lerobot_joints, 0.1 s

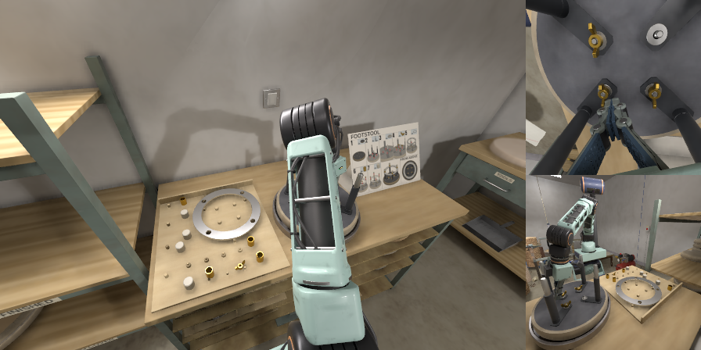R joints 13 49 -29 76 7 61 42, 490 -359 102, -19 -19 -96, 96 17 -22, 0. Torso joints 351. Base. Camera 3 108 681, 75 -25 -61, -31 -95 0
{"j1.pos": 13.5, "j2.pos": 49.4, "j3.pos": -29.1, "j4.pos": 76.4, "j5.pos": 7.3, "j6.pos": 61.3, "j7.pos": 41.6, "grip.pos": 0, "t1.pos": 351.1, "forward.pos": 0.0, "left.pos": 0.0, "turn_left.pos": 0.0}

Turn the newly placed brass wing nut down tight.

{"j1.pos": 12.9, "j2.pos": 45.6, "j3.pos": -30.0, "j4.pos": 84.0, "j5.pos": 6.3, "j6.pos": 57.1, "j7.pos": 40.2, "grip.pos": 0, "t1.pos": 351.1, "forward.pos": -0.1, "left.pos": 0.1, "turn_left.pos": 0.0}
